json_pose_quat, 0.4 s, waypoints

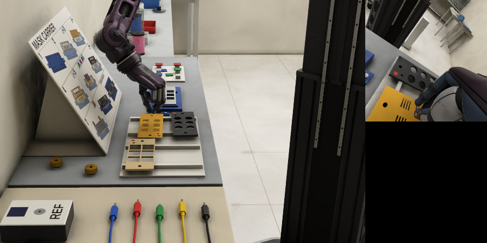R 422 -251 57, 0 1 -100, -51 86 1, 0, tips 13 30 105, 20 43 106, 5 43 106, -9 34 55, -18 33 50. Base. Camera 1250 627 522, -67 -63 -38, -69 73 1
{"arm": {"position": [0.422, -0.251, 0.057], "rotation": [0.001, 0.265, -0.964, -0.004], "gripper": 0.000, "thumb": [0.013, 0.030, 0.105], "index": [0.020, 0.043, 0.106], "middle": [0.005, 0.043, 0.106], "ring": [-0.009, 0.034, 0.055], "little": [-0.018, 0.033, 0.050]}, "base": [0.000, 0.000, 0.000]}

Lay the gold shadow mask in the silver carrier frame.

{"arm": {"position": [0.430, -0.247, 0.053], "rotation": [0.001, 0.323, -0.946, -0.004], "gripper": 0.062, "thumb": [0.013, 0.000, 0.104], "index": [0.020, 0.078, 0.105], "middle": [0.005, 0.076, 0.106], "ring": [-0.009, 0.034, 0.056], "little": [-0.018, 0.033, 0.051]}}
